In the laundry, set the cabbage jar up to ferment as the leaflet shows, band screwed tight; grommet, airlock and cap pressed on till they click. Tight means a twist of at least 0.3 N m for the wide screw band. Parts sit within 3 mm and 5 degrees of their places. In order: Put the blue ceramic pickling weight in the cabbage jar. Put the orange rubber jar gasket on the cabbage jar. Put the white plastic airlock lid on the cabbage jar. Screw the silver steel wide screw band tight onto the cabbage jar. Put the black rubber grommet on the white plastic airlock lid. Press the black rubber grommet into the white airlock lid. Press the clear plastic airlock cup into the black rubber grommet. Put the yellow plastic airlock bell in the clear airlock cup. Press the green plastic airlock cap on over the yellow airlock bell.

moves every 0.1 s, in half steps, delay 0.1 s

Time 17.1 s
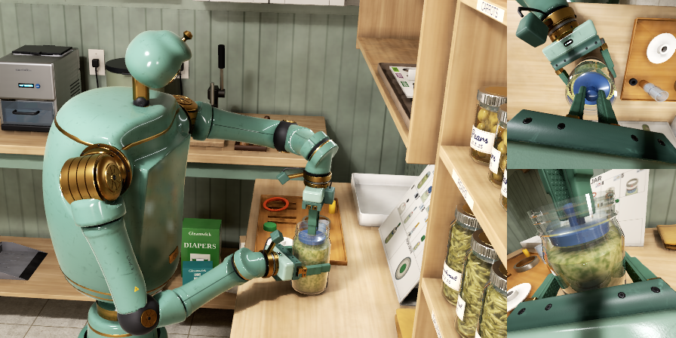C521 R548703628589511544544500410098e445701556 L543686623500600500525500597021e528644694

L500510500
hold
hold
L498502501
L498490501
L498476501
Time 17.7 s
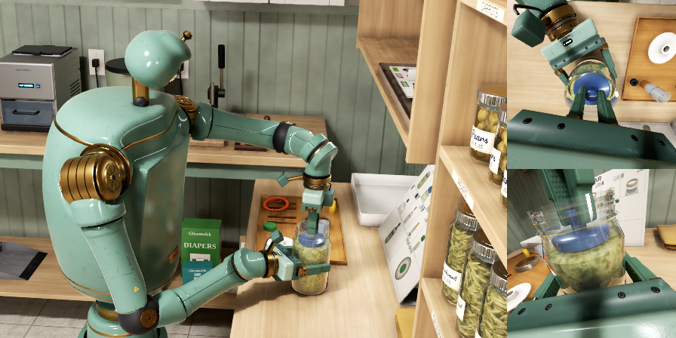C521 R548703628589511544544500410098e445701556 L543686623500600500525500597021e528644694

L497462499
L499458498
L500460500
L500460500
L502460499
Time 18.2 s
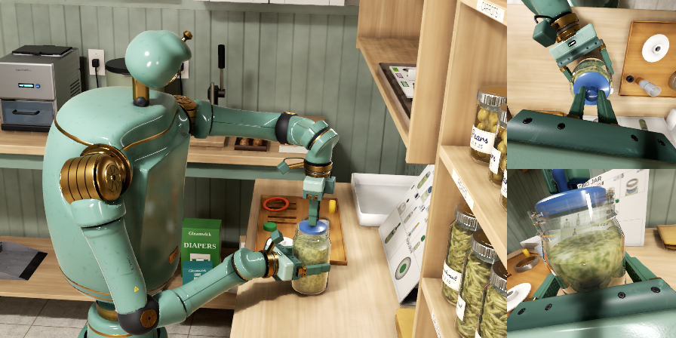C521 R548703628589511544544500410098e445701556 L544676623500600500525500597021e529637694

L507470496e502486492
L511480496
L508490498
hold
hold
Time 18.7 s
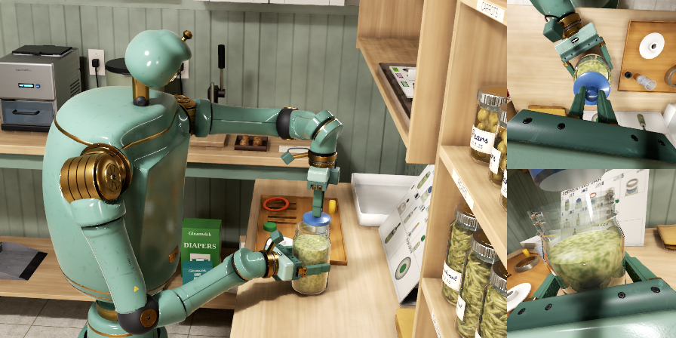C521 R548703628589511544544500410098e445701556 L546671623500600500525500597021e530633692

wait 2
L494504501
L490512503
L489522504
L490532503
L494540501
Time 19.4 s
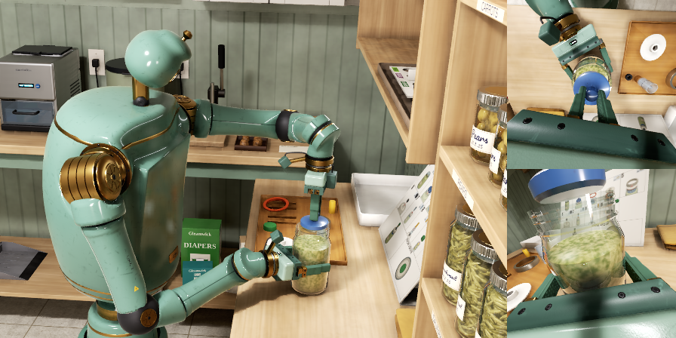C521 R548703628589511544544500410098e445701556 L544675623500600500525500597021e529635693

L497542502
L498540501
L498536501
L497524499e495526499
L499514498
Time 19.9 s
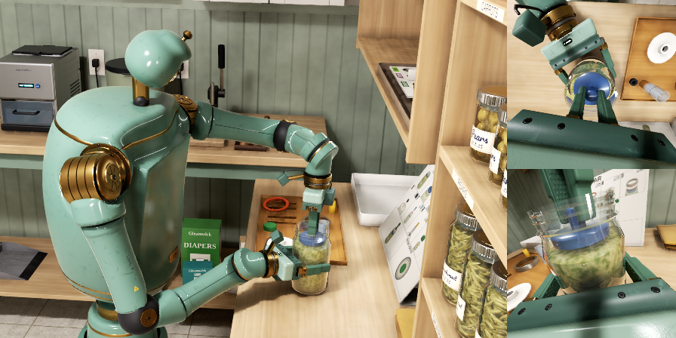C521 R548703628589511544544500410098e445701556 L544686624500600500525500597021e528643694

hold
hold
L498502501
L497490499
L497476499
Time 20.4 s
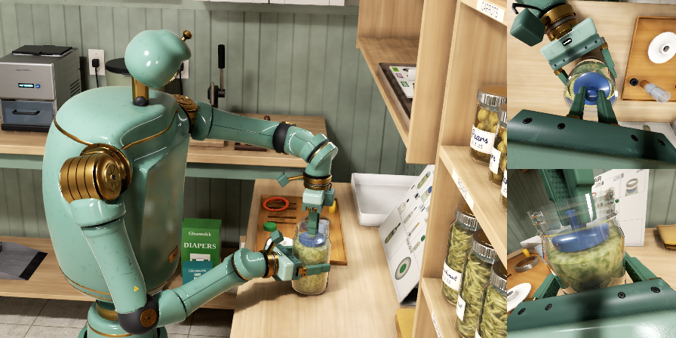C521 R548703628589511544544500410098e445701556 L544686624500600500525500597021e528644694

L497462499
L498458501
L500460500
L502460499
L502462499
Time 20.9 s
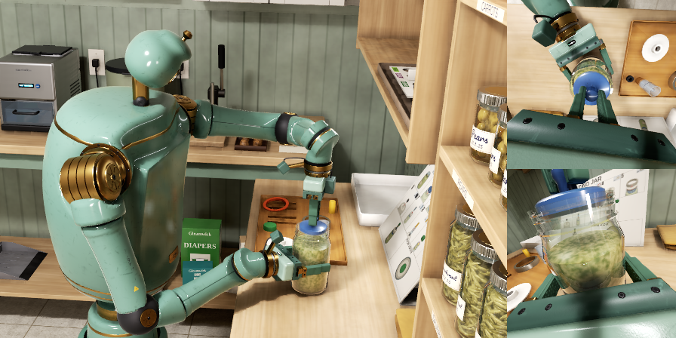C521 R548703628589511544544500410098e445701556 L544676623500600500525500597021e529637694

L508468498
L511478496
hold
hold
L498498501
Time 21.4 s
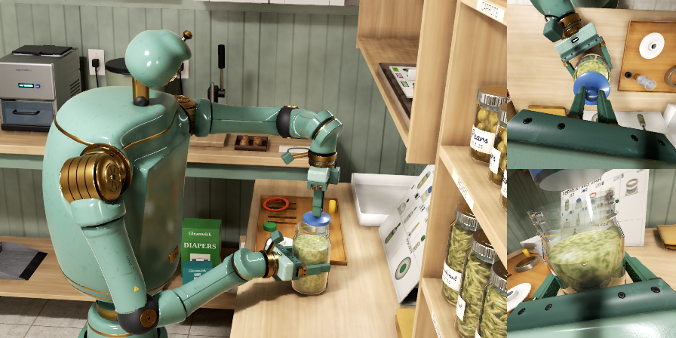C521 R548703628589511544544500410098e445701556 L546671623500600500525500597021e530632693

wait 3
L495504503
L490512503e499516505
L489524502e498528504
L489532502
L494540501
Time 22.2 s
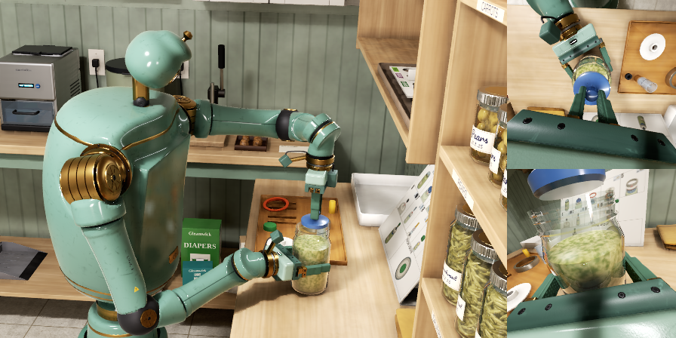C521 R548703628589511544544500410098e445701556 L544674623500600500525500597021e529635693

L497542502
L498540501
L498536501
L498524501
L499514498
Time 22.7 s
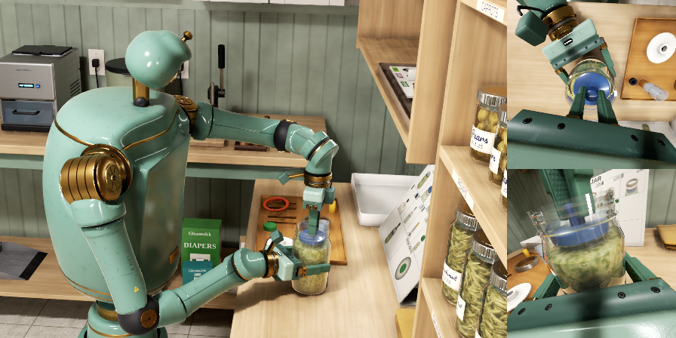C521 R548703628589511544544500410098e445701556 L544685624500600500525500597021e528643694

hold
hold
L498502501
L498490501
L497476499
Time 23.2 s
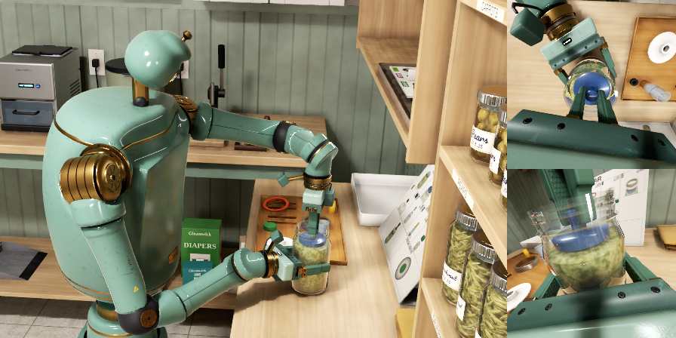C521 R548703628589511544544500410098e445701556 L544686624500600500525500597021e528644694

L497462499e504480495
L499458498
L500460500
L500460500
L502460499
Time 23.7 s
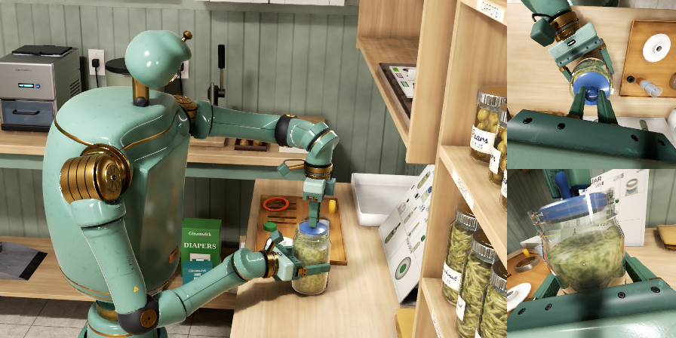C521 R548703628589511544544500410098e445701556 L544677623500600500525500597021e529638694

L508470498
L512480497
L508488498
hold
hold
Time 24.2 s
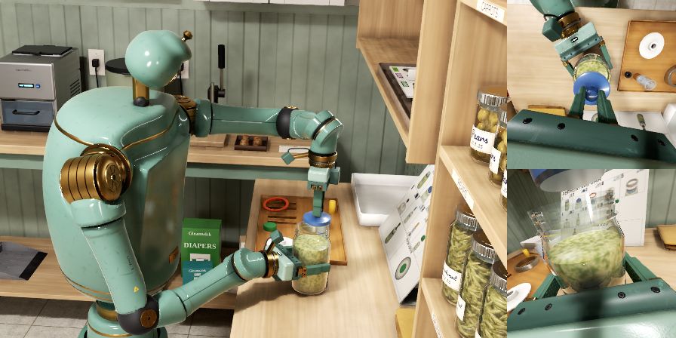C521 R548703628589511544544500410098e445701556 L546671623500600500525500597021e530632693

hold
hold
L492502502
L485508502
L485520502
L489530502
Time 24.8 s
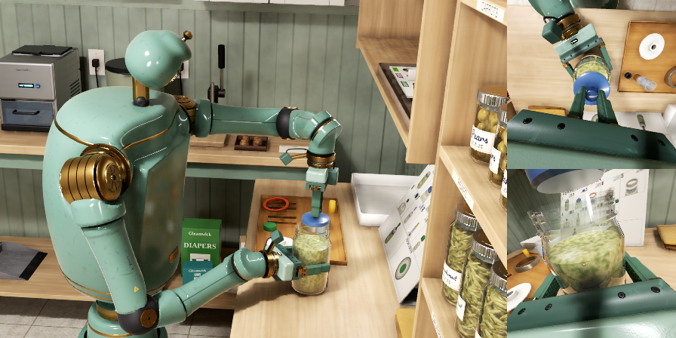C521 R548703628589511544544500410098e445701556 L544672623500600500525500597021e530633693

L495538503
L498540501e494540501
L498538501
L497534499
L498522501
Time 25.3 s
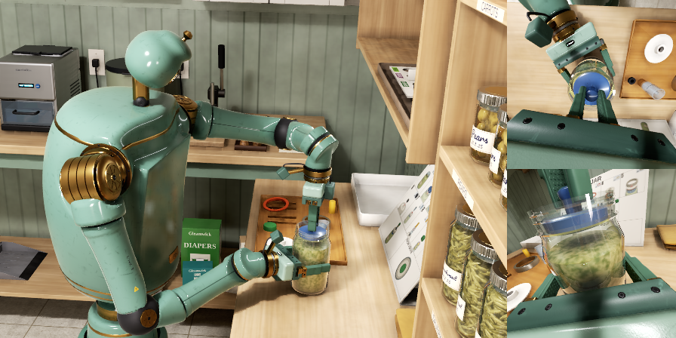C521 R548703627589511544544500410098e445701556 L543682623500600500525500597021e528641694

L500512500
L500504500
L497500499
hold
hold
L498500501500500500510
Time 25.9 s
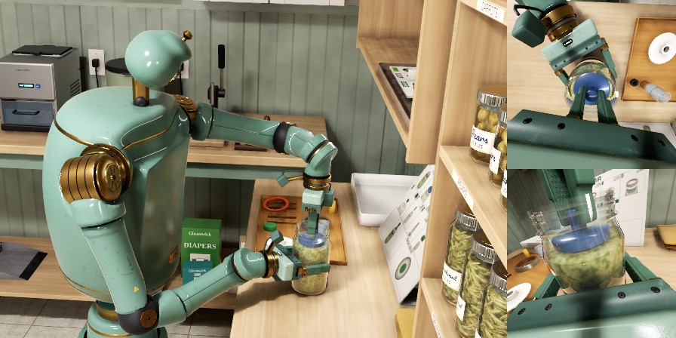C521 R548703627589511544544500410098e445701556 L543686623500600500525500597021e528644694

L498500501500500500509
hold
hold
hold
L500486500
L498472501
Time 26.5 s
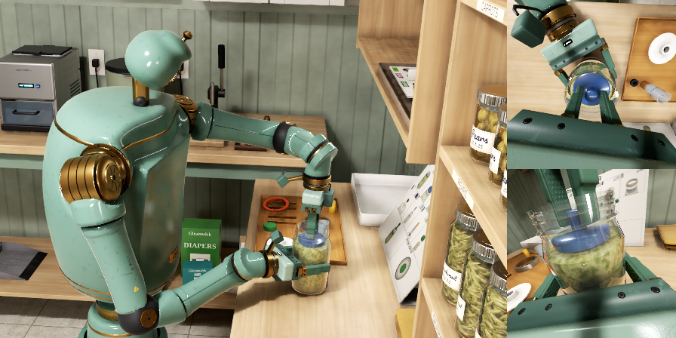C521 R548703627589511544544500410098e445701556 L543686623500600500525500597030e528644694

L496458505
L493454516
L486462543
L479476570500498500500e484486567
L475486591e472496586
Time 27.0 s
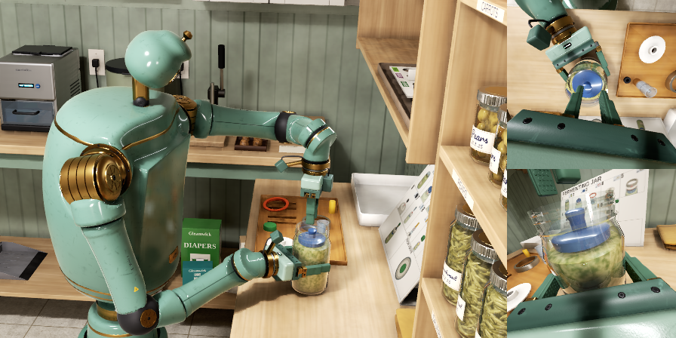C521 R548703627589511544544500410098e445701556 L542676628500600500525500597030e528636699

L473496601501498502500e461498597
L474502606501498502500e453500597
L475510607501496502500e443504596
L475516605
L478522605502498499497
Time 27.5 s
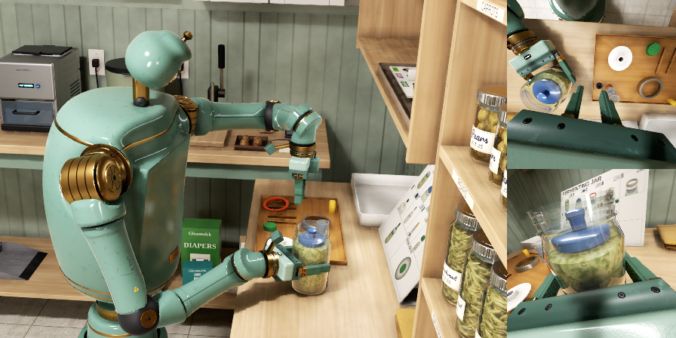C521 R548703627589511544544500410098e445701556 L536675654500600499523501597030e517636724

L480528604502498499500
L480530604
L482532601501496502500
L482536601
L482540601502498499500
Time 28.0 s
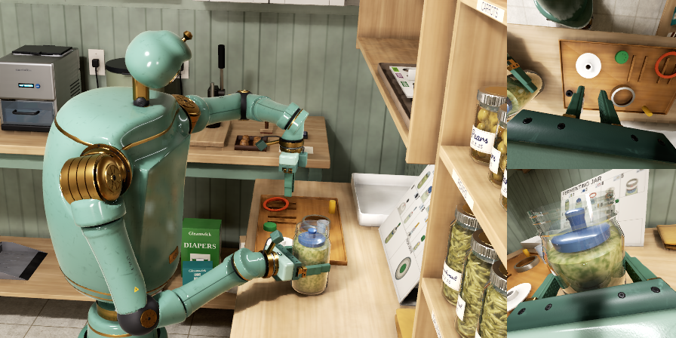C521 R548703627589511544545500410098e445701556 L531683683500600500521500598027e494634746

L484542600502498499500
L485544597
L484544595499496498500
L482546596
L481546594502498499500
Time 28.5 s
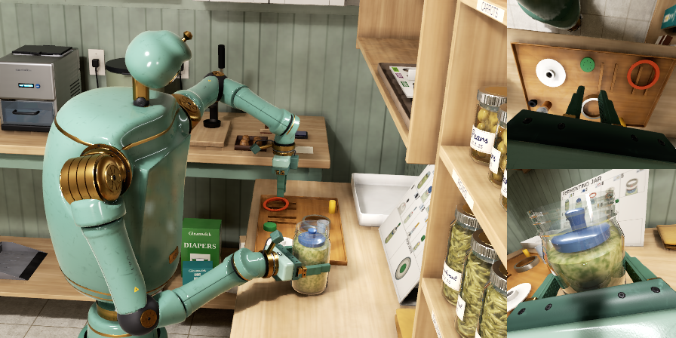C521 R548703627589511544544500410098e445701556 L526697712500600500518501598027e469620756

L482546587502498499500
L483542577
L486532555
L490520531
L496510514
